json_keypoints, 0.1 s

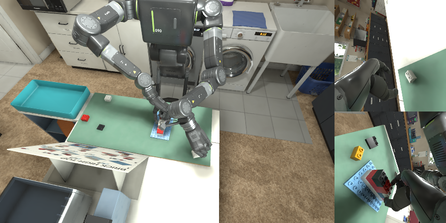R 503 56 70, 57 -1 -82, 1 100 -1, 19, tips 14 23 124, 15 70 125, 7 45 62, -10 43 56, -22 42 51. L 612 259 87, -20 44 -87, -92 -40 1, 31, tips 15 -15 124, 15 -78 125, 6 -43 74, -10 -41 66, -21 -39 60. Base. Camera 930 170 781, -57 -11 -81, -18 98 -1
{"right": {"points": [433.7, 57.4, 168.6, 502.6, 36.0, 70.6, 502.9, 75.4, 70.2], "thumb": [13.6, 23.1, 123.7], "index": [14.9, 70.1, 125.1], "middle": [6.6, 44.7, 62.4], "ring": [-10.3, 43.2, 55.9], "little": [-22.0, 41.7, 50.8]}, "left": {"points": [636.3, 206.0, 192.0, 588.9, 249.2, 87.4, 635.4, 269.4, 87.0], "thumb": [14.7, -15.0, 124.4], "index": [14.6, -78.2, 125.2], "middle": [6.4, -43.3, 74.3], "ring": [-9.6, -40.6, 65.7], "little": [-21.1, -38.7, 59.8]}, "base": [0.0, 0.0, 0.000]}

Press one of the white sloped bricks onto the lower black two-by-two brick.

{"right": {"points": [433.2, 53.5, 180.4, 502.0, 26.7, 82.5, 502.6, 76.5, 82.0], "thumb": [14.6, 15.4, 123.7], "index": [14.9, 77.7, 125.1], "middle": [6.6, 43.2, 69.0], "ring": [-10.3, 42.6, 60.0], "little": [-21.5, 40.1, 53.9]}, "left": {"points": [641.3, 188.2, 178.2, 594.1, 231.3, 73.5, 641.0, 251.7, 73.2], "thumb": [14.1, -14.5, 124.3], "index": [14.6, -77.9, 125.2], "middle": [6.5, -43.3, 74.4], "little": [-20.8, -38.6, 59.8]}, "base": [-0.1, 0.0, 0.000]}
